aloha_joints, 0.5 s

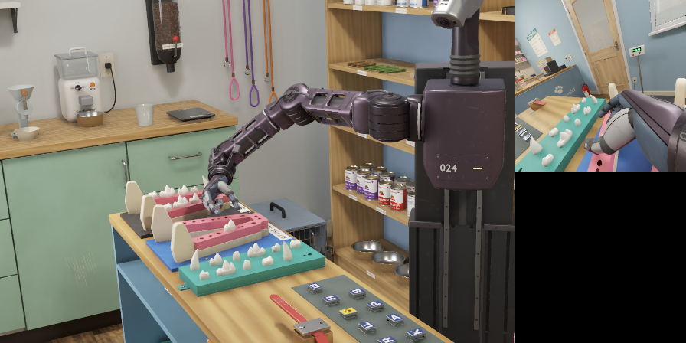R joints 86 131 -132 62 10 75 126, 71 -569 109, 55 67 -51, 77 -64 0, 26, tips 13 13 105, 12 66 105, 5 37 62, -8 34 55, -18 33 49. Torso joints 712. Base. Camera 1787 19 712, -92 -27 -27, -27 96 -5
[1.493, 2.281, -2.310, 1.082, 0.171, 1.309, 2.193, 0.32, 0.013, 0.013, 0.105, 0.012, 0.066, 0.105, 0.005, 0.037, 0.062, -0.008, 0.034, 0.055, -0.018, 0.033, 0.049, 0.712, 0.000, 0.000, 0.000]

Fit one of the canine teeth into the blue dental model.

[1.438, 2.238, -2.261, 1.083, 0.140, 1.314, 2.172, 0.22, 0.013, 0.019, 0.105, 0.012, 0.060, 0.105, 0.005, 0.037, 0.061, -0.008, 0.034, 0.055, -0.017, 0.033, 0.049, 0.712, 0.000, 0.000, 0.000]
